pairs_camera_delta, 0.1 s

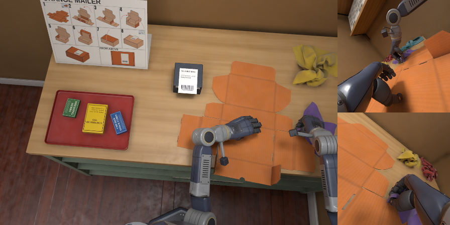R 535 73 1110, 0 35 94, 27 -90 34, 2, tips 13 38 124, 21 54 125, 4 56 125, -12 51 122, -28 52 109. L 324 84 1087, 50 15 85, -82 41 40, 51, tips 15 -15 124, 21 -80 125, 4 -81 125, -12 -81 122, -27 -83 110. Base. Camera 1941, 1 -35 -94

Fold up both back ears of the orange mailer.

R: position x=+0 y=-1 z=+1 rotation rx=+0.0 ry=+0.0 rz=+0.0 grip=-1 thumb thumb_x=+2 thumb_y=+0 thumb_z=+0 index index_x=+0 index_y=-1 index_z=+0 middle middle_x=+0 middle_y=-1 middle_z=-1 ring ring_x=+0 ring_y=-1 ring_z=+0 little little_x=+0 little_y=+0 little_z=+0 | L: position x=+0 y=+3 z=+8 rotation rx=-0.2 ry=+0.0 rz=+0.1 grip=+14 thumb thumb_x=-1 thumb_y=+14 thumb_z=+0 index index_x=+0 index_y=+0 index_z=+0 middle middle_x=+0 middle_y=-1 middle_z=+0 | base forward=+0 left=+0 turn_left=+0.0
